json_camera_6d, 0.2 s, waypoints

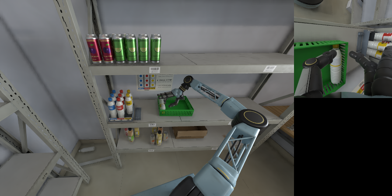R 199 55 960, -61 72 32, -79 -52 -33, 38, tips 0 -31 176, 30 122 159, 0 29 178, -30 122 159. Base. Head -15 34. Camera 1651, 0 -83 -56
{"arm": {"position": [0.199, 0.055, 0.960], "rotation": [0.074, 0.458, -0.886, -0.787, -0.519, -0.334], "gripper": 0.038, "thumb": [0.000, -0.031, 0.176], "index": [0.030, 0.122, 0.159], "middle": [0.000, 0.029, 0.178], "ring": [-0.030, 0.122, 0.159]}, "base": [0.000, 0.000, 0.000], "head": [-0.270, 0.594]}

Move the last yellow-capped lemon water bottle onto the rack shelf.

{"arm": {"position": [0.197, 0.067, 0.967], "rotation": [0.073, 0.457, -0.886, -0.787, -0.519, -0.332], "gripper": 0.038, "thumb": [0.000, -0.031, 0.176], "index": [0.030, 0.125, 0.156], "middle": [0.000, 0.029, 0.178], "ring": [-0.030, 0.126, 0.156]}, "base": [0.000, 0.000, 0.000], "head": [-0.270, 0.595]}
